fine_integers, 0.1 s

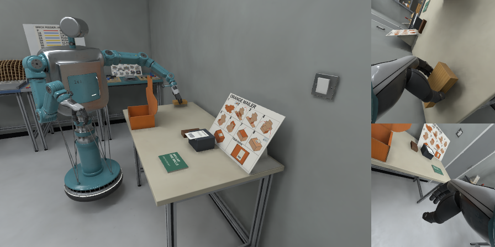R 443 -201 914, 8 3 -100, 95 30 8, 38, tips 15 20 125, 21 73 125, 4 73 125. L 413 662 828, 16 27 -95, -85 52 0, 54, tips 15 -13 124, 21 -82 125, 4 -82 125. Base. Camera 1547 -665 1366, -57 72 -40, 78 62 1
44343,-20099,91409,18308,24930,1068,3796,1539,2035,12475,2121,7318,12514,431,7345,12526,41324,66203,82768,-13988,24927,2242,5437,1499,-1269,12432,2118,-8173,12530,402,-8239,12548,0,0,0

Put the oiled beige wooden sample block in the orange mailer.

44337,-20104,91413,18307,24930,1072,3817,1549,2048,12475,2125,7346,12526,426,7407,12596,41246,66138,85367,-13997,24933,2222,3972,1699,-3969,11932,2018,-6373,12330,402,-7239,12348,3,-11,1
